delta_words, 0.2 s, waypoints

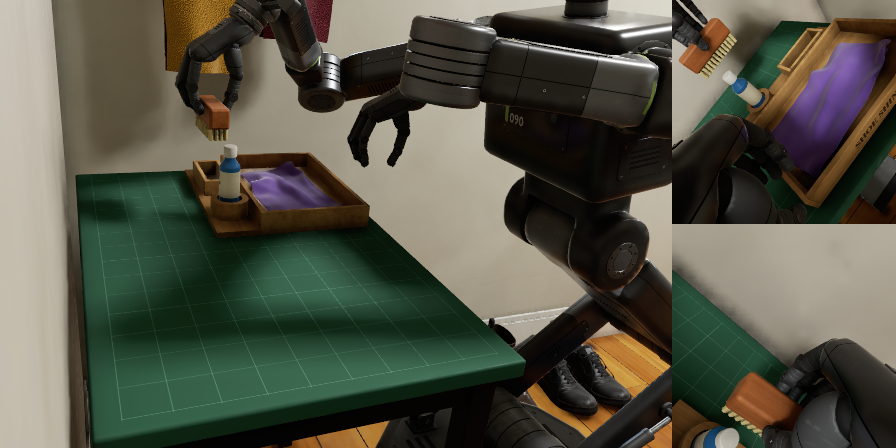R -178 234 998, 0 100 0, -88 0 -47, 28, tips 15 26 124, 21 69 126, 4 69 125, -13 68 122, -28 66 110. L 101 309 1040, 0 100 0, 100 0 0, 32, tips 15 -23 124, 21 -70 126, 4 -70 125, -13 -71 122, -28 -72 110. Base. Camera 431, 4 39 92, 100 -9 0

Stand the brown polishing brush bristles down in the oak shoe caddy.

R left 8 down 1 away 56 cw 1 close 15t500516496i501491498m500497499r500498500l500500500 L right 0 open 1t500500500l500500500
